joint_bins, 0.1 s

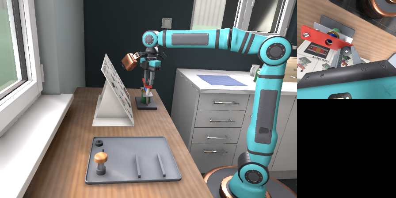R joints 30 0 95 0 84 -65, 583 -301 157, 0 0 -100, -58 82 0, 28. Camera 784 800 473, -17 -92 -35, -98 16 8

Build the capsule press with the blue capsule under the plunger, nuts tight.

128 128 128 128 128 167 0
